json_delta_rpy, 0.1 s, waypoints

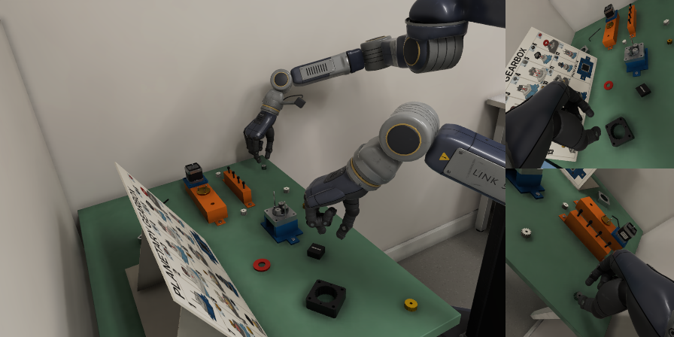R 373 -551 45, 0 0 -100, 96 27 0, 9, tips 15 30 125, 15 64 126, 6 43 74, -10 40 66, -21 39 59. L 509 -5 171, 0 0 -100, -57 82 0, 8, tips 15 -30 124, 15 -64 125, 6 -43 74, -10 -40 65, -22 -39 60. Base. Camera 846 462 607, -35 -81 -47, -90 44 -9

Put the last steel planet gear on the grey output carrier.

{"right": {"position": {"x": -1.5, "y": -4.1, "z": -2.5}, "rotation": {"roll": 0.2, "pitch": 0.0, "yaw": -0.7}, "grip": 0.10, "thumb": {"thumb_x": 0.0, "thumb_y": -0.5, "thumb_z": -0.1}, "index": {"index_x": -0.2, "index_y": -0.2, "index_z": 0.0}, "middle": {"middle_x": -0.1, "middle_y": 0.0, "middle_z": 0.1}, "ring": {"ring_x": 0.0, "ring_y": -0.1, "ring_z": -0.2}, "little": {"little_x": 0.2, "little_y": 0.0, "little_z": 0.0}}, "left": {"position": {"x": -0.4, "y": 0.5, "z": 0.2}, "rotation": {"roll": -0.1, "pitch": 0.0, "yaw": 0.6}, "thumb": {"thumb_x": -0.8, "thumb_y": -0.1, "thumb_z": 0.0}, "index": {"index_x": -0.2, "index_y": 0.8, "index_z": -0.1}, "middle": {"middle_x": -0.4, "middle_y": -0.3, "middle_z": -0.2}, "little": {"little_x": 0.3, "little_y": 0.0, "little_z": 0.1}}, "base": {"forward": -0.1, "left": 0.1, "turn_left": 0.0}}
